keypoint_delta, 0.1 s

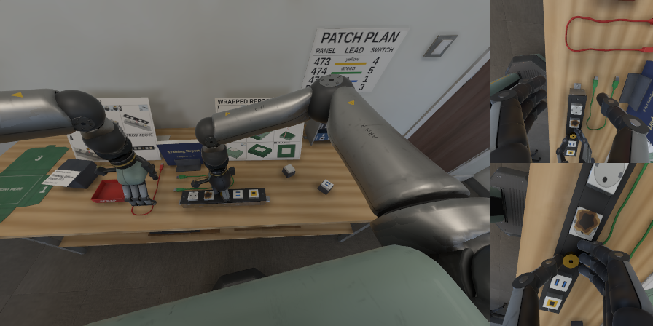R -87 579 324, 0 100 0, -45 0 89, 23, tips 0 -22 146, 23 18 147, 0 19 147, -23 18 147. L -322 485 287, 0 100 0, -5 0 100, 80, tips 0 50 145, 23 -48 147, 0 -48 147, -23 -48 147. Base. Head -12 50. Camera 1425, 0 77 64, 100 0 0

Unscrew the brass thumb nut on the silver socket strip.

R500500500501499517499499483t500512495i500496498m500495498r500495498 L500500500500499496500499505t500500500i500499500m500499500r500499500 B500500500
